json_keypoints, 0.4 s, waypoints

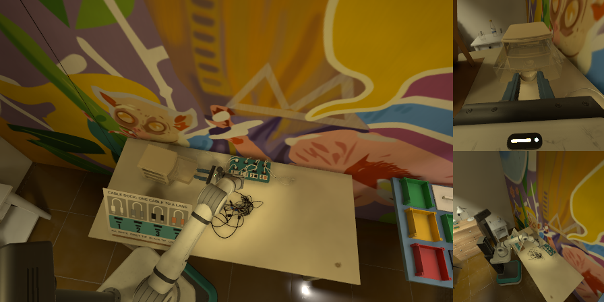R 589 264 867, -35 91 -24, 93 36 0, 30. Base. Camera 173 -166 2194, 41 26 -87, 62 -78 6
{"arm": {"points": [631.1, 155.5, 895.7, 566.0, 255.2, 866.8, 612.5, 273.1, 866.6]}, "base": [0.0, 0.0, 0.000]}

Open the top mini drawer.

{"arm": {"points": [632.5, 152.8, 895.7, 581.0, 257.7, 866.5, 600.7, 265.2, 866.4]}, "base": [0.1, 0.0, 0.000]}
